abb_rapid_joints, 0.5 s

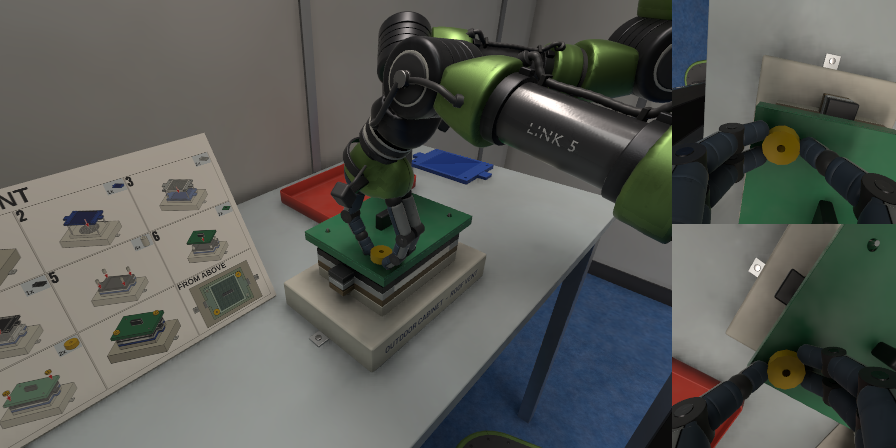R joints -27 -4 104 -38 -103 -89, 419 -113 156, -1 5 -100, -33 94 5, 22, tips 0 -20 146, 12 19 147, -12 19 147. L joints -28 -18 116 -9 -63 -165, 375 83 157, -5 1 -100, 97 -25 -5, 23, tips 0 20 146, 12 -20 147, -12 -20 147. Torso joints 845. Base. Camera 223 491 467, 40 -75 -53, -89 -45 -4
T_ROB_R: MoveAbsJ [-27.4,-3.8,103.9,-37.9,-102.7,-89.3], vmax, fine, tool0;
T_ROB_R: g_MoveTo 22.3;
T_ROB_R: Set_thumb [0.0,-20.1,145.8];
T_ROB_R: Set_index [11.5,19.1,147.1];
T_ROB_R: Set_middle [-11.5,19.4,147.2];
T_ROB_L: MoveAbsJ [-27.6,-17.5,116.4,-9.1,-62.9,-165.1], vmax, fine, tool0;
T_ROB_L: g_MoveTo 23.2;
T_ROB_L: Set_thumb [0.0,20.0,145.7];
T_ROB_L: Set_index [11.5,-20.4,146.6];
T_ROB_L: Set_middle [-11.5,-20.3,146.6];
Set_torso [845.0];
Set_base [0.0,0.0,0.0];

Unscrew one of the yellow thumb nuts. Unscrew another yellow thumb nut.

T_ROB_R: MoveAbsJ [-26.8,-7.9,108.1,-34.4,-86.0,-112.3], vmax, fine, tool0;
T_ROB_R: g_MoveTo 3.7;
T_ROB_R: Set_thumb [0.0,10.9,128.3];
T_ROB_R: Set_index [11.5,-6.9,134.3];
T_ROB_R: Set_middle [-11.5,-7.6,134.4];
T_ROB_L: MoveAbsJ [-32.6,-15.4,114.8,-27.0,-74.1,-131.7], vmax, fine, tool0;
T_ROB_L: g_MoveTo 4.5;
T_ROB_L: Set_thumb [0.0,-11.0,128.7];
T_ROB_L: Set_index [11.5,5.9,135.9];
T_ROB_L: Set_middle [-11.5,5.7,135.9];
Set_base [-0.1,0.1,0.0];
